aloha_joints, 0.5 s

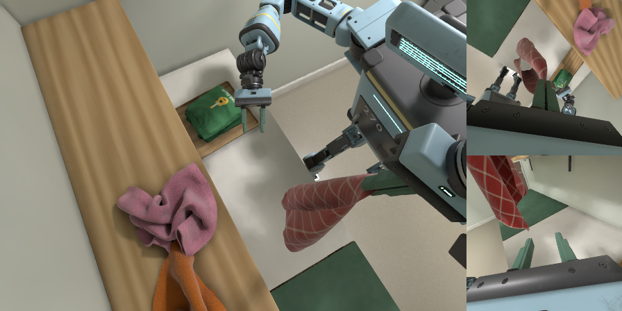R joints 88 75 -72 124 -55 28 -46, 458 -181 308, 35 86 -36, 92 -38 0, 44. L joints 155 21 -74 64 -64 115 89, 446 121 676, 21 -22 -95, 47 -83 29, 2. Torso joints 452. Base. Camera 670 116 1044, -15 -31 -94, -91 42 0
[2.699, 0.367, -1.297, 1.114, -1.110, 2.012, 1.550, 0.02, 1.532, 1.314, -1.262, 2.158, -0.961, 0.496, -0.811, 0.40, 0.452, 0.000, 0.000, 0.000]

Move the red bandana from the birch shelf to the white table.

[2.773, 0.348, -1.468, 1.050, -0.995, 2.014, 1.743, 0.00, 1.533, 1.314, -1.262, 2.158, -0.962, 0.496, -0.810, 0.40, 0.451, 0.000, 0.000, 0.000]
